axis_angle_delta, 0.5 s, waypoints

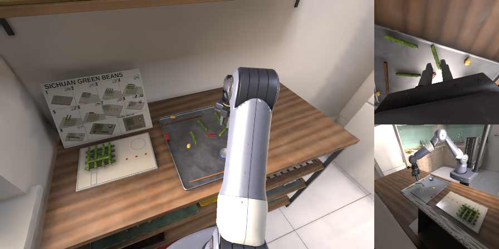R 570 -242 60, -1 0 -100, -81 -59 1, 23. Base. Camera 20 128 674, 68 -21 -70, -30 -95 0

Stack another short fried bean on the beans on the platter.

position: 0.1 -0.1 -4.0; rotation: 0.10 0.28 -0.96 0.5
base: 0.0 0.0 0.0
